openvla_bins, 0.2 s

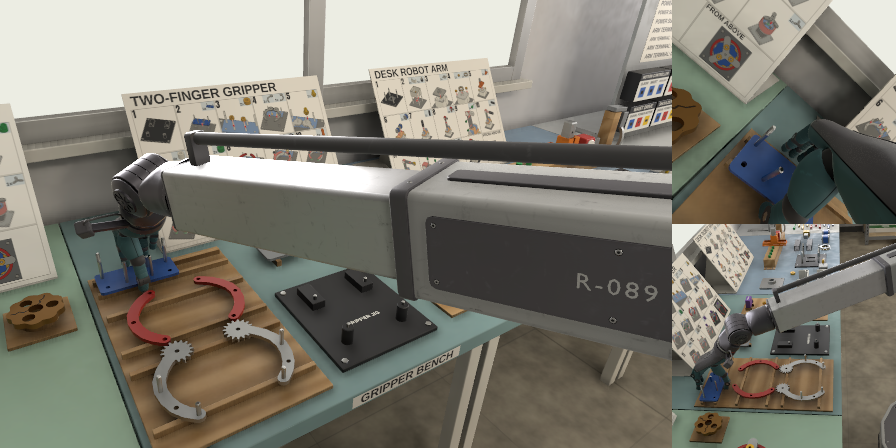R -339 80 853, -4 88 48, -56 -42 72, 71, tips 15 5 122, 21 91 123, 4 91 123, -12 91 120, -28 92 103. Base. Camera 510, 5 -88 -48

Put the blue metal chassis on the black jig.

128 128 128 128 128 128 184 128 131 128 128 125 128 128 125 128 128 126 128 128 125 129 128 128 128
